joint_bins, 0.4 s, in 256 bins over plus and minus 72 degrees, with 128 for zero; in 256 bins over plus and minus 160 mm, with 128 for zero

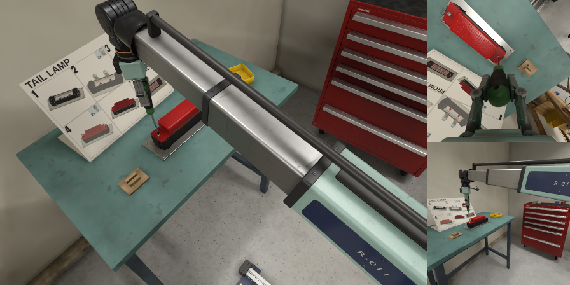R joints 3 101 181 181 0 -101 -48, 857 -45 224, 0 0 -100, -70 71 0, 33. Torso joints 667. Base. Camera 298 238 733, 46 -43 -78, -74 -67 -7

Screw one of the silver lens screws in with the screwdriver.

128 128 128 128 128 128 47 48 128 128 128 128
